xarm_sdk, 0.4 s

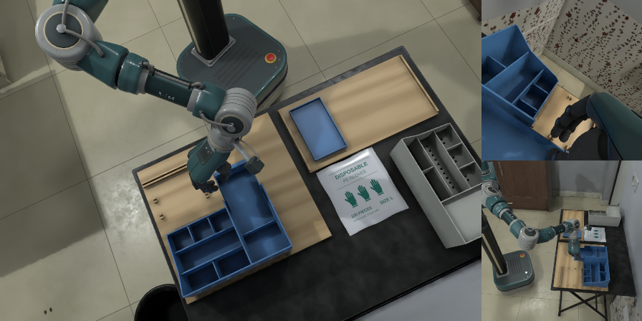R 494 -470 116, 15 0 -99, -34 -94 -5, 12, tips 15 32 124, 24 59 125, 8 61 125, -10 41 59, -22 40 53. Base. Camera 750 -540 1004, -27 15 -95, 74 67 -10
arm.set_servo_cartesian([494.4, -470.0, 116.0, -177.1, -7.9, -20.1])
arm.set_gripper_position(110)
arm.move_thumb(15.3, 32.4, 123.9)
arm.move_index(24.1, 58.8, 124.7)
arm.move_middle(8.4, 60.8, 124.9)
arm.move_ring(-9.7, 41.4, 58.8)
arm.move_little(-22.0, 40.3, 53.1)
base.move(0.0, 0.0, 0.0)

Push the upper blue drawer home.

arm.set_servo_cartesian([482.7, -446.0, 115.8, -184.8, -11.7, 0.9])
arm.set_gripper_position(135)
arm.move_thumb(15.4, 32.3, 123.8)
arm.move_index(23.9, 61.5, 125.6)
arm.move_middle(7.1, 61.8, 125.7)
arm.move_ring(-9.7, 40.2, 64.9)
arm.move_little(-20.8, 39.4, 57.7)
